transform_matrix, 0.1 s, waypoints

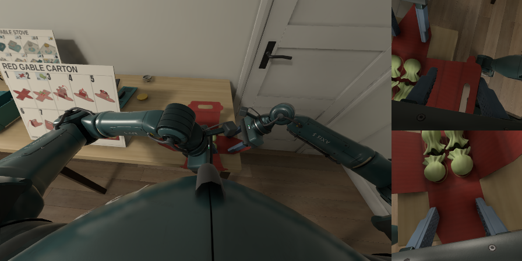R 418 -113 17, -1 59 -81, 100 1 0, 59. L 290 -35 92, 11 -43 -90, -99 -2 -11, 60. Base. Head 5 50. Camera 105 6 460, 64 5 -77, 8 -100 0
right matrix: -0.014 1.000 -0.006 0.418 0.810 0.015 0.586 -0.113 0.586 0.003 -0.810 0.017; gripper: 0.059
left matrix: -0.032 -0.994 0.105 0.290 -0.903 -0.016 -0.429 -0.035 0.428 -0.109 -0.897 0.092; gripper: 0.060
base: 0.000 0.000 0.000
head: 0.079 0.879

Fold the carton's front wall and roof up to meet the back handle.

right matrix: -0.005 1.000 0.000 0.418 0.817 0.004 0.577 -0.113 0.577 0.003 -0.817 0.011
left matrix: -0.035 -0.992 0.118 0.311 -0.906 -0.018 -0.423 -0.027 0.421 -0.122 -0.899 0.115; gripper: 0.034
head: 0.077 0.878
